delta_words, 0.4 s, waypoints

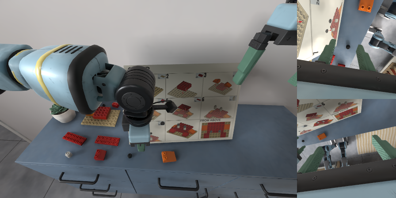R 256 129 203, 0 100 0, 100 0 -5, 110. L -23 343 175, -1 100 1, 5 1 -100, 48. Base. Camera 436, 0 68 73, 100 0 0

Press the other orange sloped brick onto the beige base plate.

R right 1 L right 89 down 25 near 20 ccw 2 B500500500
